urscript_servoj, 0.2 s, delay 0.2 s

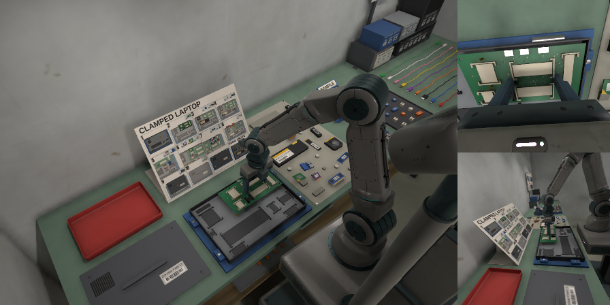R joints -2 16 20 127 -9 39 26, 418 133 51, 0 0 -100, 6 -100 0, 74. Torso joints 440. Base. Camera -131 597 986, 58 -37 -73, -56 -83 -2
servoj([-0.0401, 0.2723, 0.3555, 2.2109, -0.1521, 0.6774, 0.4468])
rq_move(84)
set_torso([0.440])
set_base([0.000, 0.000, 0.0000])

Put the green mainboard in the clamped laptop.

servoj([-0.0469, 0.2908, 0.3487, 2.2195, -0.1637, 0.6508, 0.4569])
rq_move(107)
set_base([0.000, 0.000, 0.0005])
